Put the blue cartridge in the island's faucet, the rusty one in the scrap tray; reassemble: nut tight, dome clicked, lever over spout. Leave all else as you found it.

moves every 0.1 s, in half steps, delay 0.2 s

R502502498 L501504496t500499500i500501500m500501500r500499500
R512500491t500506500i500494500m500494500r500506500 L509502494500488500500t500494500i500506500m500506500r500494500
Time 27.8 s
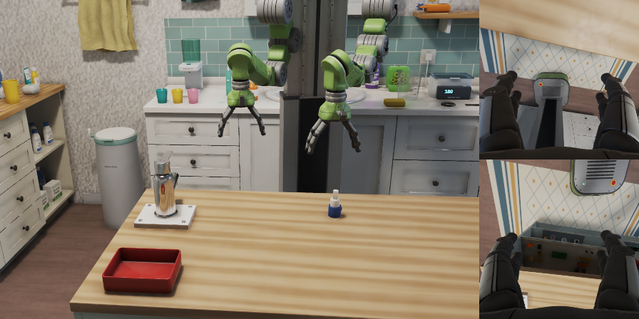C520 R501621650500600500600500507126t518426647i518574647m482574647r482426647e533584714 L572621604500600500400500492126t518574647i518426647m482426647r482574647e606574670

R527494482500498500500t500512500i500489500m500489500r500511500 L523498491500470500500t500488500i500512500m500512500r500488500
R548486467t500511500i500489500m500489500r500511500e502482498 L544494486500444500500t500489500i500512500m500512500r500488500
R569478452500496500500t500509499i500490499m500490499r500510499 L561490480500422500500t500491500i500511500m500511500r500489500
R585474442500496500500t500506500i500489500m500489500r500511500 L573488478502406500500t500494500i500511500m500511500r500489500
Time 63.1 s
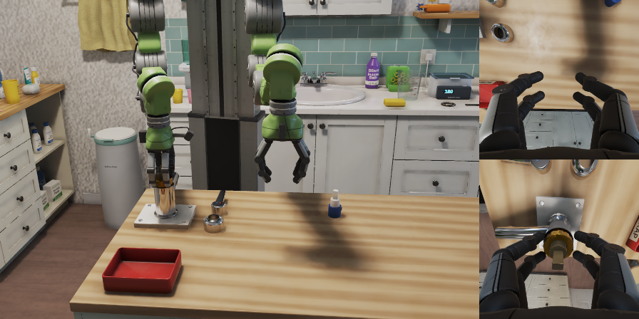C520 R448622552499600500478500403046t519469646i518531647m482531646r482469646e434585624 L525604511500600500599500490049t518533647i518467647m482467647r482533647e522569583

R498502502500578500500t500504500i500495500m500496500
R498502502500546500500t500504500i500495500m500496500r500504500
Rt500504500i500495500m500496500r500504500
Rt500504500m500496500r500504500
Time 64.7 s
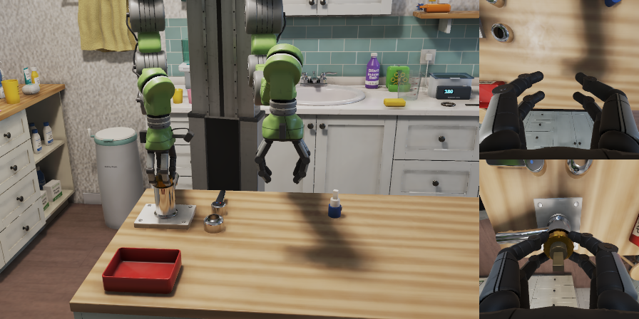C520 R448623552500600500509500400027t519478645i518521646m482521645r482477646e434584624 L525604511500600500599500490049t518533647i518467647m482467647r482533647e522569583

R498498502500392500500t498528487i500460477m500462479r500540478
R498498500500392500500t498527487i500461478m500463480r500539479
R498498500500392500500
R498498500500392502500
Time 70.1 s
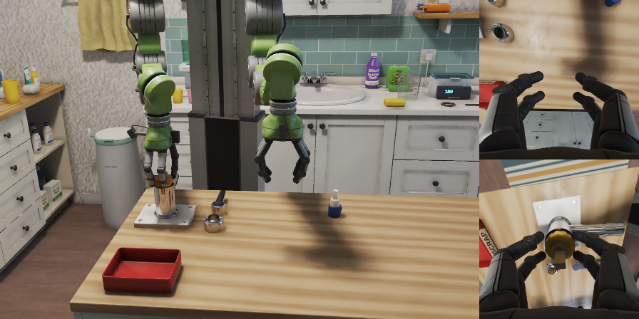C520 R448622552499600500531501595046t519470647i518531647m482531646r482469646e433578626 L525604511500600500599500490049t518533647i518467647m482467647r482533647e522569583

R500500502500608500500
R500502502500608500500
R500502502498608500500e502506498
R498502502500608500500
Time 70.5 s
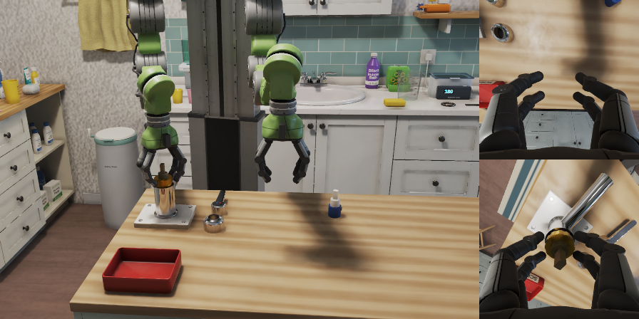C520 R448622552500600500593500536046t519470647i518531647m482531646r482469646e434582625 L525604511500600500599500490049t518533647i518467647m482467647r482533647e522569583

R498500502500608498500e500500498
R498502502498608500500e500498500
R500502502498608500500
R500502502500608500500e500502498
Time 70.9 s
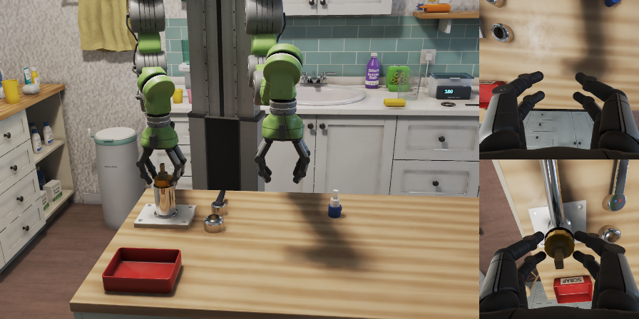C520 R448622552500600500591500459046t519470647i518531647m482531646r482469646e434583625 L525604511500600500599500490049t518533647i518467647m482467647r482533647e522569583

R498500502500606498500e500498498
R498502502500606498500e498496500
R499502504498608500500e500498500
R498500502498608500500
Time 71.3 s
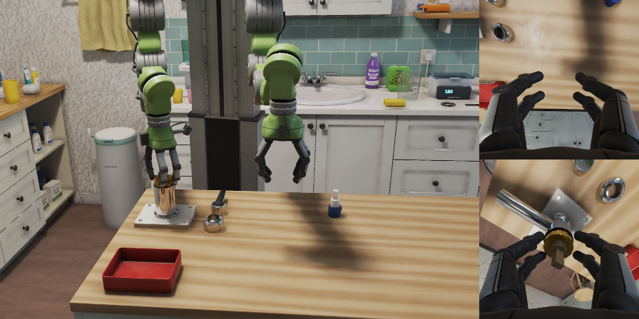C520 R448622552499600500545500411046t519470647i518531647m482531646r482469646e434583624 L525604511500600500599500490049t518533647i518467647m482467647r482533647e522569583

R500502502500608500500
R500500502500606500500t500503500i500497500m500498500r500502500
R500500502498596500500t500505500i500495500m500496500r500504500
R500502502498578500500t500505500r500504500
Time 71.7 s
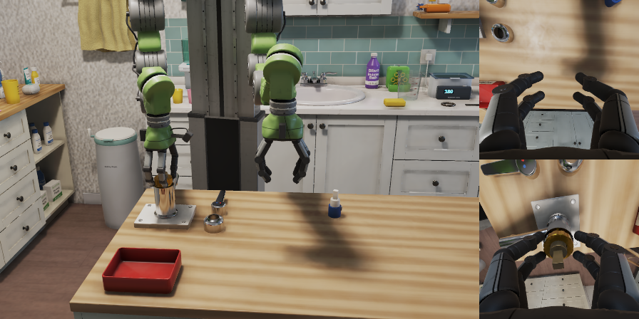C520 R448622552499600500459500409046t519470647i518531647m482531646r482469646e434585624 L525604511500600500599500490049t518533647i518467647m482467647r482533647e522569583

R498502502500546500500t500505500i500495500m500496500r500504500
Ri500495500m500496500r500504500
Rt500500499m500496500r500504500
Rm500496500r500499500
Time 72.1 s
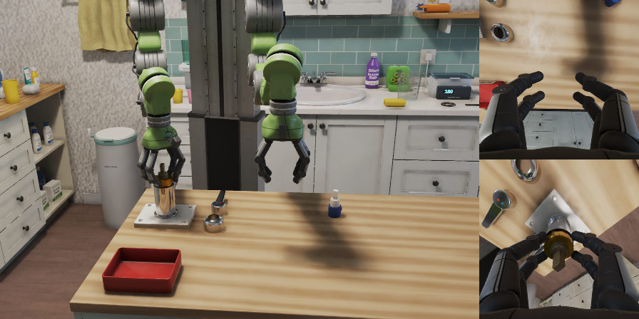C520 R448622552499600500422500437035t519475647i518526646m482527646r482473646e434587623 L525604511500600500599500490049t518533647i518467647m482467647r482533647e522569583

Rt500520493i500475491m500476492r500525491
Rt500534484i500458476m500459478r500544477
R500500502500494498500t499538480i500454470m500454471r500549470
R498500502500470498500t498531485i500460476m500460477r500543476
R498498502500440500500t498524489i500466482m500466483r500536482
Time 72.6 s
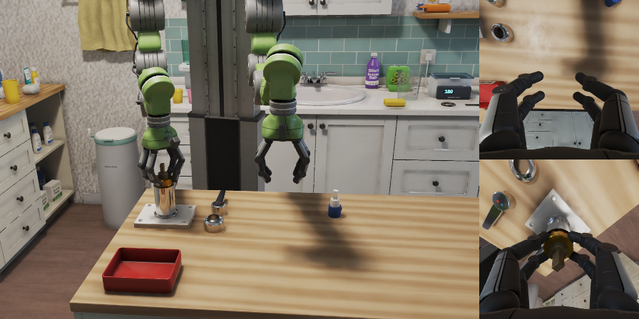C520 R448622552499600500423500436025t520480645i518520645m482522645r482476646e434587623 L525604511500600500599500490049t518533647i518467647m482467647r482533647e522569583

R498498502498414500500t498522491i500469485m500469486r500533485
R498498502500400500500
R498498502500394500500m500468485
R498498502500392500500t498521491i500470486m500470486r500532486
